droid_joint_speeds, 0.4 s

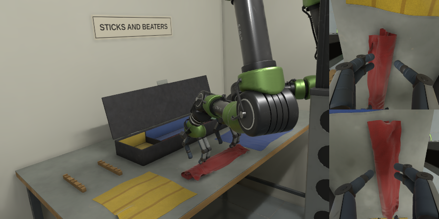R joints -36 -24 113 -27 -57 -136, 333 -91 865, 0 0 -100, -100 0 0, 44, tips 0 -31 146, 12 30 147, -12 30 147. L joints -31 -25 114 -24 -55 -141, 337 110 866, 0 0 -100, 100 0 0, 43, tips 0 31 146, 12 -29 147, -12 -29 147. Torso joints 750. Base. Camera -289 822 1295, 72 -65 -24, -68 -73 -8

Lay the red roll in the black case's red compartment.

[0.02, 0.01, -0.05, 0.00, 0.04, 0.00, 0.52, 0.000, 0.000, 0.000, 0.000, 0.000, 0.000, 0.000, 0.000, 0.000, 0.01, 0.02, -0.06, 0.00, 0.03, 0.00, 0.54, 0.000, 0.000, 0.000, 0.000, 0.000, 0.000, 0.000, 0.000, 0.000, 0.000, 0.000, 0.000, 0.000]
